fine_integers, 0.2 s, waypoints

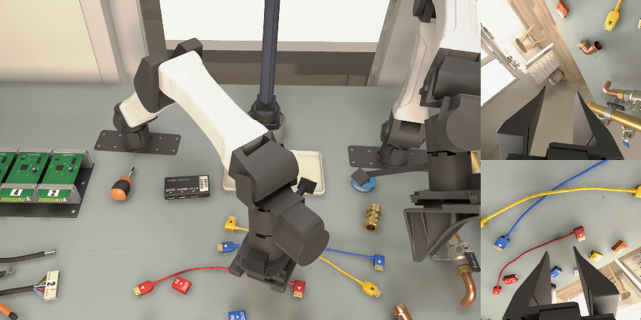R 386 39 61, 14 5 -99, 35 93 10, 42. L 413 250 173, 74 13 -66, -57 63 -53, 50. Camera 773 4 737, -68 -5 -74, -8 100 0
38593,3934,6136,5410,29618,1199,4178,41274,25027,17254,-10488,20541,-3159,5000

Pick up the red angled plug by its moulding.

39694,5691,5144,3615,29638,956,4178,41282,25032,17267,-10488,20525,-3167,5013
